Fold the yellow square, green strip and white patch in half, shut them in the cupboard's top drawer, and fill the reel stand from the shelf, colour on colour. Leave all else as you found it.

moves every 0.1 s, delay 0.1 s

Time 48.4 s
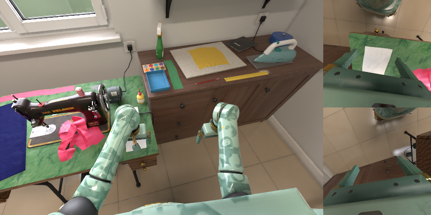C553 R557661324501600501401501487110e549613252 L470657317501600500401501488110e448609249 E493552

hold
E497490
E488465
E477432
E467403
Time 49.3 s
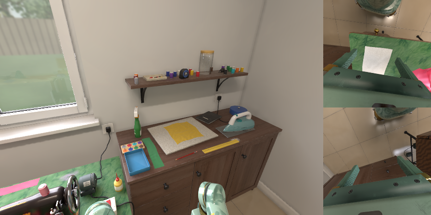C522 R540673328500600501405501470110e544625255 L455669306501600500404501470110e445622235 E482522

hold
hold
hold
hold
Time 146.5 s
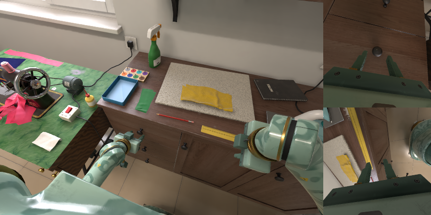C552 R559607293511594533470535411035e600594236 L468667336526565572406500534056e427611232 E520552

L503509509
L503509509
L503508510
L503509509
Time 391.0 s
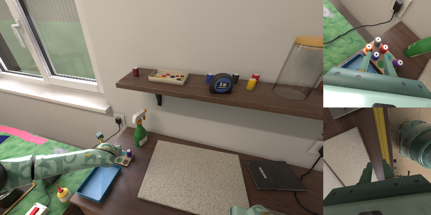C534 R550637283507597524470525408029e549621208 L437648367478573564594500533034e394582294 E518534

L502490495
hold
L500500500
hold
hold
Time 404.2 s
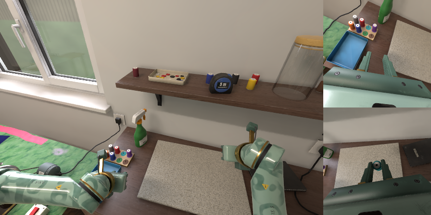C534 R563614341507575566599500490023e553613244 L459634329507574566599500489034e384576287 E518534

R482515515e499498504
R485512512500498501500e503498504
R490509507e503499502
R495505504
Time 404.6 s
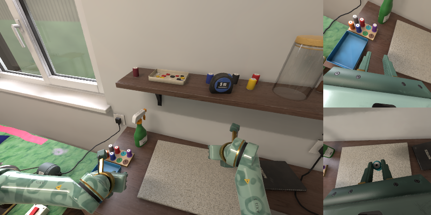C534 R555621348504575566600500494023e553612246 L459634329507574566599500489034e384576287 E518534

R498502502
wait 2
R500499500
hold
Re504500499
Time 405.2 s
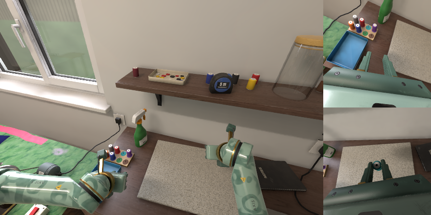C534 R554622349504575566600500494023e553611246 L459634329507574566599500489034e384576287 E518534

Re511500499
R501500499
hold
hold
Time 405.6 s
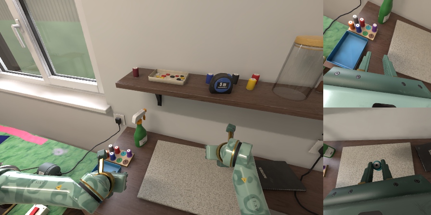C534 R554623349504575566600500494023e556611246 L459634329507574566599500489034e384576287 E518534

hold
B500500503
B501503513
B502506527
R498499501500500499500 B502508540
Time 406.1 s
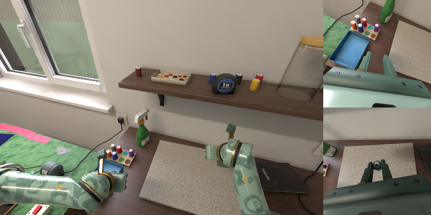C534 R554623349503575566600501494023e556612246 L458634329507574566599500489034e384577289 E518534

B502511552
B502513561
B503514568
B503515573
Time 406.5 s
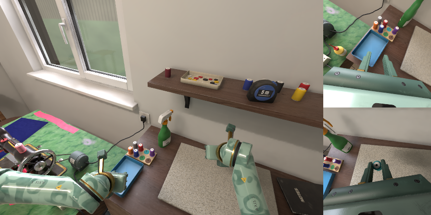C534 R554622349504575566600500494023e557611244 L459634329507574566599500489034e387576290 E518534

B503516574
B503515572
B502514567
B502513560
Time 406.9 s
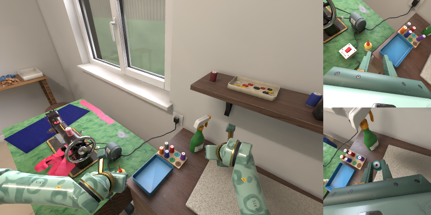C534 R554622349504575566600500494023e558611244 L459634329508575566599500489034e387576290 E518534

B502511550
B502508540
B501505525
B501502511
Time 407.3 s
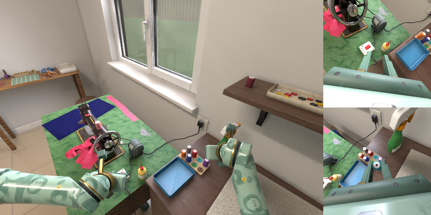C534 R554622349504575566600500494023e557611245 L459634329508574566599500488034e385576288 E518534

hold
R501500499
hold
hold
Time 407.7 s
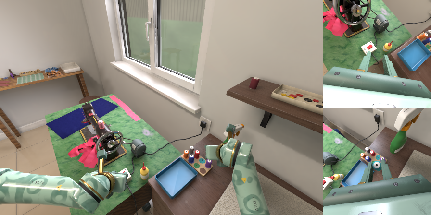C534 R554623349504575566600500494023e556611246 L459634329507574566599500489034e384576287 E518534

hold
hold
R500508505
R499516510
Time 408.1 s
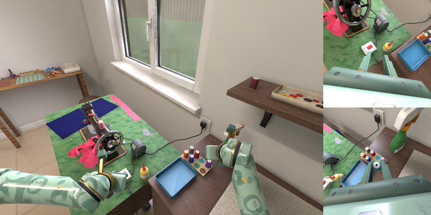C534 R554623349504575566600500494023e556612246 L459634329507574566599500489034e384576287 E518534

R499522514
R499525516501500500500
R499528514
R499528511
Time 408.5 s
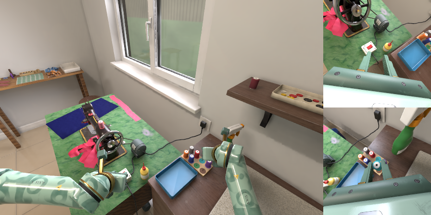C534 R553633356504575566600500494023e553610248 L459634329507574566599500489034e384576287 E518534

R500526506
R500521502
R500513499
R500504499
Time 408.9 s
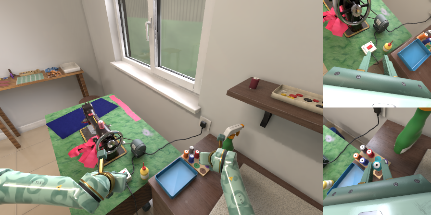C534 R553644358504574567600500494023e551610249 L459634329507574566599500489034e384576287 E518534

hold
hold
R500499503
R501499506
R501500509
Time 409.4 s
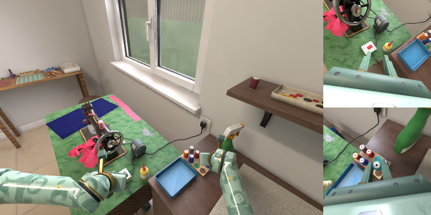C534 R553644359504574567600500494023e551609249 L459634329507574566599500489034e384576287 E518534

R500500510
R500500512
R500500512
R500500512
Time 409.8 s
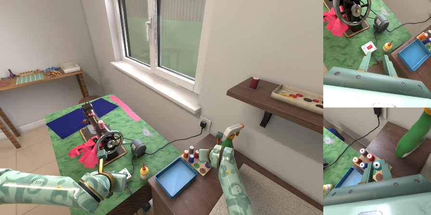C534 R553644364504574567600500494023e551606254 L459634329507574566599500489034e384576287 E518534

R501500512
R501501510501500501500
R500503508
R500507504
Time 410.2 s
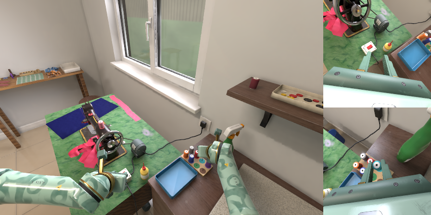C534 R553645369503574567600501495023e551602259 L459634329507574566599500489034e384576287 E518534

R500509501
R500509500
R500506500
R500503499
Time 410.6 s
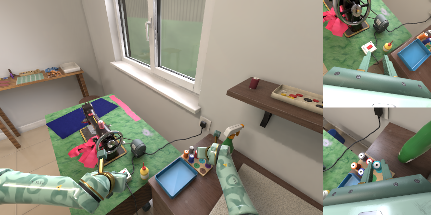C534 R553649370503574567600501495023e551601260 L459634329507574566599500489034e384576287 E518534

hold
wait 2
R500500500
R500501500
R499502500499499499500
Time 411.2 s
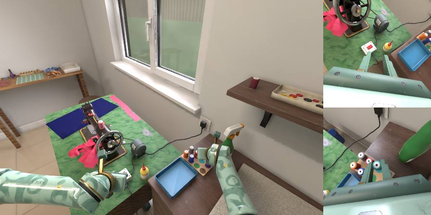C534 R553649370503574567600501495023e551601260 L459634329507574566599500489034e384576287 E518534

R499503499
R500504499
R500504500
R500503500
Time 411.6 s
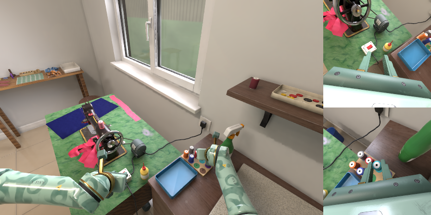C534 R553651370503575567600500496023e551601261 L459634329507574566599500489034e384576287 E518534

R500504500
R500500500
hold
hold
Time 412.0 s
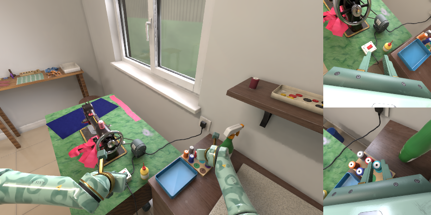C534 R553652370503574567600500495023e551600262 L459634329507574566599500489034e384577288 E518534

hold
hold
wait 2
R500498499
hold
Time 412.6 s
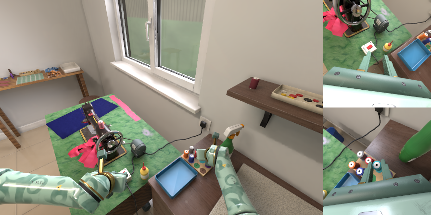C534 R553652370503574567600500496023e551600261 L459634329507574566599500489034e384576287 E518534

R499498499
R499499499
hold
R500501499
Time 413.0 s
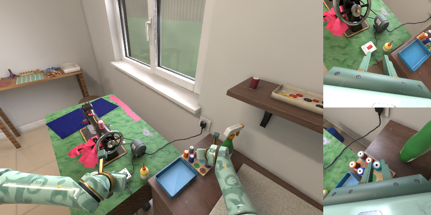C534 R553651370503574567600500495023e551601261 L459634329507574566599500489034e384576287 E518534

R500502500
R500503500
R500502500
R500502499
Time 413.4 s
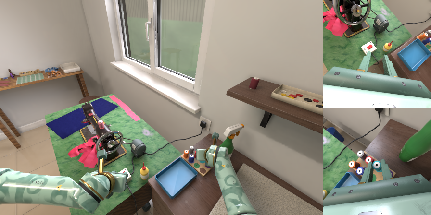C534 R553652370503575567600500496023e551600261 L459634329507574566599500489034e384576287 E518534

R500502499
R500503499
R500503500
R500503500
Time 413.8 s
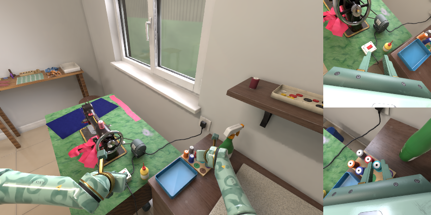C534 R553653370503574567600500496023e551600261 L459634329507574566599500489034e384576287 E518534

R501502500
R501502500
R500502499
R500502499
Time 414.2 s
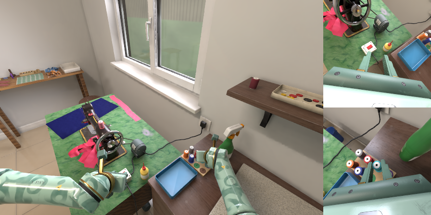C534 R553654370503574567600500496023e551600262 L459634329507574566599500489034e384576287 E518534

hold
hold
R500499500500500500510
R500499500500500500508
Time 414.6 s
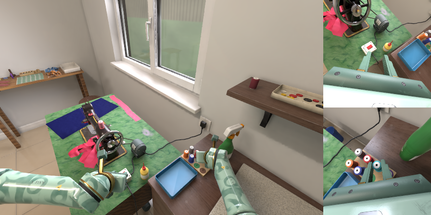C534 R553655370503575567600500496023e551600262 L459634329507574566599500489034e384576287 E518534

hold
hold
hold
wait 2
R500497498
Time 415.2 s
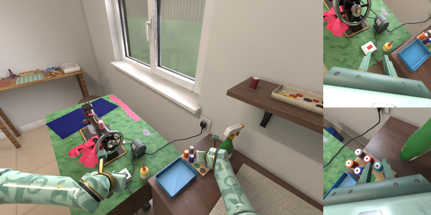C534 R553655370503575567600500496031e551600262 L459634329507574566599500489034e384576287 E518534

R500493496
R499488493
R499483491500500500503
R499478488
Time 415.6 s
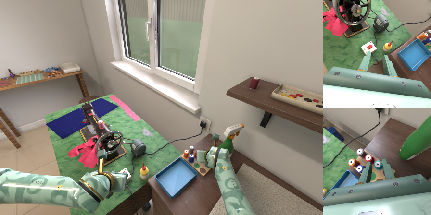C534 R553651368503575567600500495031e551602259 L459634329507574566599500489034e384576287 E518534

R499475486
R499481490
R499492496
R500498500
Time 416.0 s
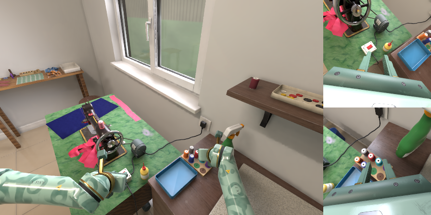C534 R552643363503574567600500495034e550606254 L459634329507574566599500489034e384576287 E518534

hold
hold
R500494494
R500487487
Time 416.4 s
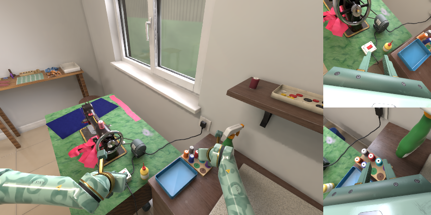C534 R552642363503575567600500495034e550606254 L459634329507574566599500489034e384576287 E518534

R500482481
R499479478
R499477477
R500476476500500500500
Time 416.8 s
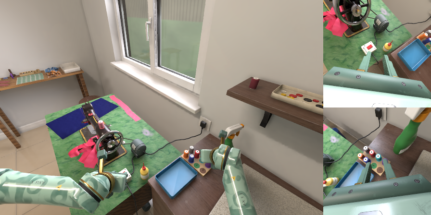C534 R552634354503574567600500495034e550610248 L459634329507574566599500489034e384576287 E518534

R499478478e507507487
R499481481e507505491
R500488488e504503494
Re502501498
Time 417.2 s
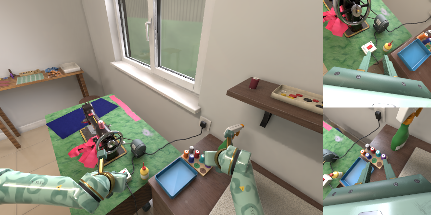C534 R552625345504574567600500495034e553614242 L459634329507574566599500489034e384576287 E518534

hold
hold
hold
Re505501500
Re512500500
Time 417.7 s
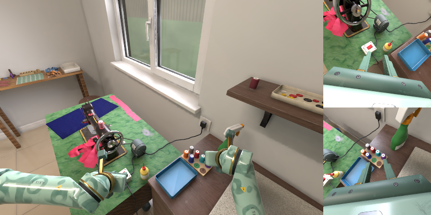C534 R552625345503574567600500495034e553614242 L459634329507574566599500489034e384576287 E518534

hold
hold
R500500499
R500500499
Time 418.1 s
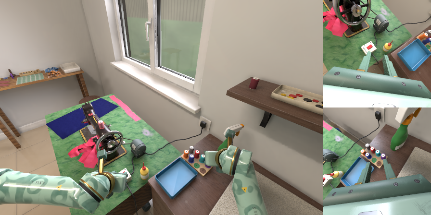C534 R552625345503574567600500495034e556614242 L459634329507574566599500489034e384577287 E518534

hold
hold
B500500498
B499498491
B498494479
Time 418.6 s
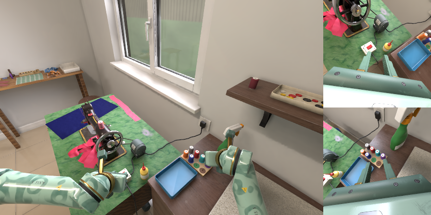C534 R552625345503574567600500495034e556614242 L459634329507574566599500489034e384577287 E518534

B497491465
B496488453
B495486443
B494484435
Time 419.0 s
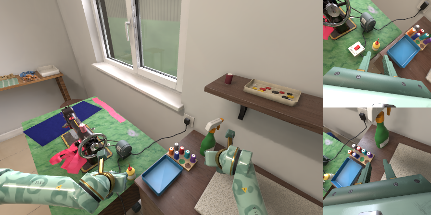C534 R552625345504574567600500495034e555614244 L459634329508574566599500489034e382576285 E518534

B493482428
B493481426
B493481425
B493482428
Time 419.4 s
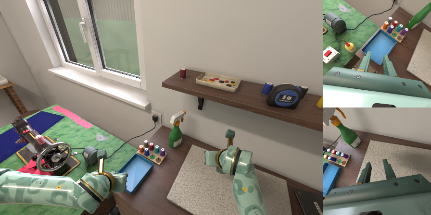C534 R552625345503574567600500495034e554614244 L459634329507574566599500489034e381577285 E518534

B494484434
B495485441
B495488451
B496491463
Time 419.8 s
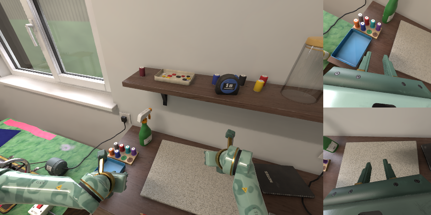C534 R552625345503574567600500495034e555614243 L459634329507574566599500489034e382577286 E518534

B498493475
B500497489
hold
hold
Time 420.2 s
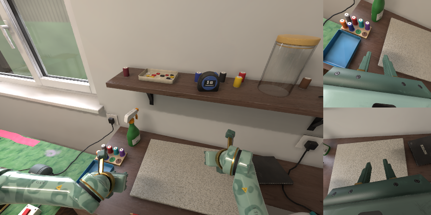C534 R552625345503574567600500495034e556614242 L459634329507574566599500489034e384577287 E518534

hold
hold
hold
hold
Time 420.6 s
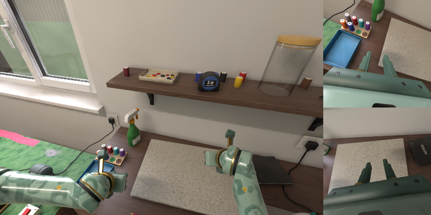C534 R552625345503574567600500495034e556614242 L459634329507574566599500489034e384577287 E518534

hold
hold
hold
R502497498
R505494495500501500500
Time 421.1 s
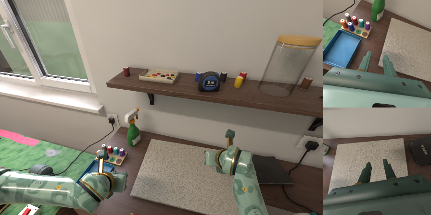C534 R552625345503574567600500495034e556614242 L459634329507574566599500489034e384577287 E518534

R511488491500502500500
R515483488500503500500
R519479485500504500500
R522477483500505500500
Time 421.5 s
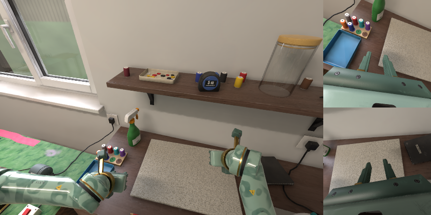C534 R556620341505574567600500492034e559614241 L459634329507574566599500489034e384577287 E518534

R523476482500505500500
R523476482499505500500
R523475482499505500500
R523475482500505500500
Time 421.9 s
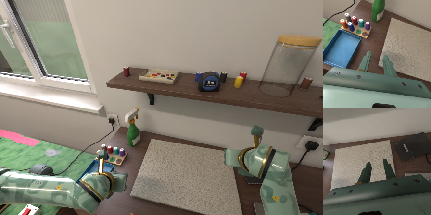C534 R566610334510574566599500485034e567614240 L459634329507574566599500489034e384577287 E518534

R523476483500505500500
R524475482499505500500
R524475482499505500500
R523476482499505500500
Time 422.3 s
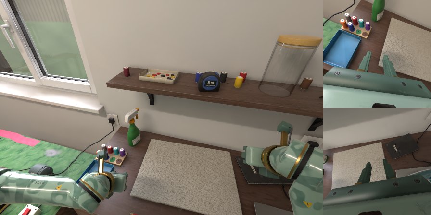C534 R576599326515574566598500478034e577611240 L459634329508574566599500489034e384577287 E518534

R523475482500505500500
R524474482500505500500
R524474484499505500500
R524474488499505500500
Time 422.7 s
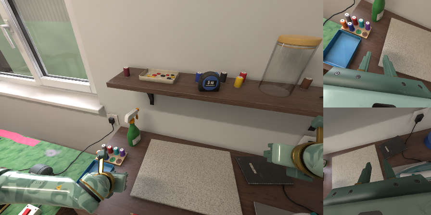C534 R585589318519574564596500471034e591605241 L459634329508574566599500489034e384576287 E518534

R525473492500506500500
R525471496500507500500
R525471498500507500500
R526471499500506499500
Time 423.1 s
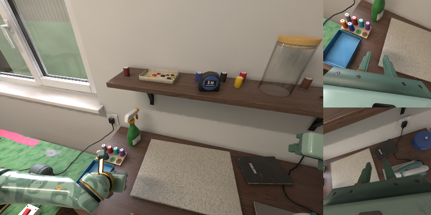C534 R596577314525574562593501463034e604595242 L459634329507574566599500489034e384576287 E518534

R525471500499506500500
R524471500500507500500
R525471500500507500500
R525471500500506500500
